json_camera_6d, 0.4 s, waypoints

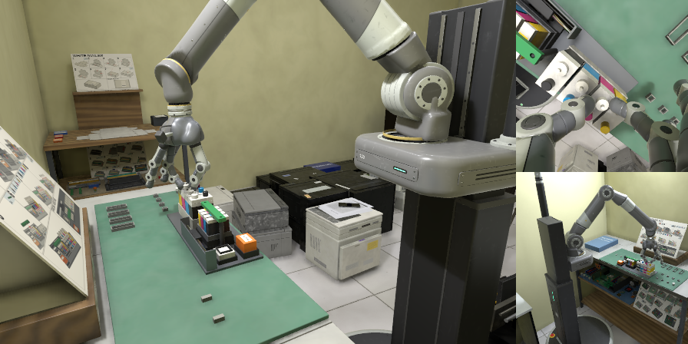R -191 26 920, 3 96 27, -92 -8 38, 17, tips 0 -21 176, 30 98 176, 0 19 178, -30 95 176. Camera 394, -3 -96 -28
{"arm": {"position": [-0.191, 0.026, 0.920], "rotation": [-0.389, 0.258, -0.884, -0.921, -0.078, 0.383], "gripper": 0.017, "thumb": [0.000, -0.021, 0.176], "index": [0.030, 0.098, 0.176], "middle": [0.000, 0.019, 0.178], "ring": [-0.030, 0.095, 0.176]}}

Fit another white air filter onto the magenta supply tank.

{"arm": {"position": [-0.191, 0.022, 0.919], "rotation": [-0.389, 0.258, -0.884, -0.921, -0.078, 0.382], "gripper": 0.021, "thumb": [0.000, -0.023, 0.176], "index": [0.030, 0.097, 0.176], "middle": [0.000, 0.021, 0.178], "ring": [-0.030, 0.095, 0.176]}}
